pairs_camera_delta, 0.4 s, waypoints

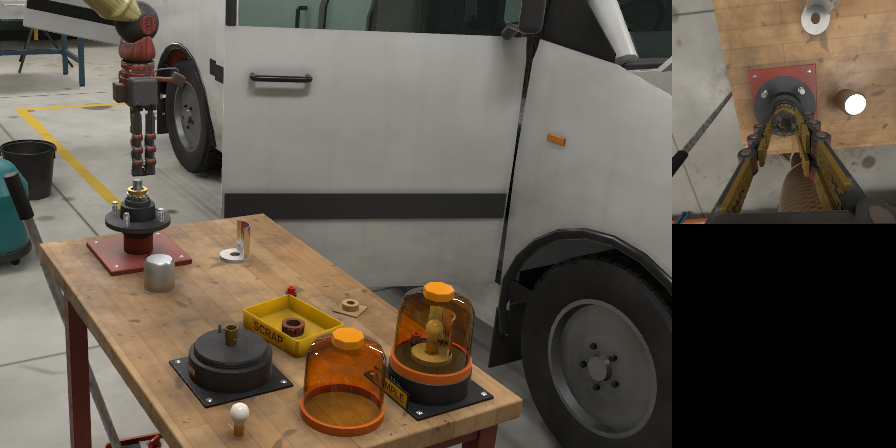R -393 -124 1755, -6 93 35, 47 34 -82, 31. Camera 723, 7 -93 -35

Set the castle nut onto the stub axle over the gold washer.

position x=-5 y=+6 z=-3 rotation rx=-0.3 ry=-0.5 rz=+0.1 grip=-11
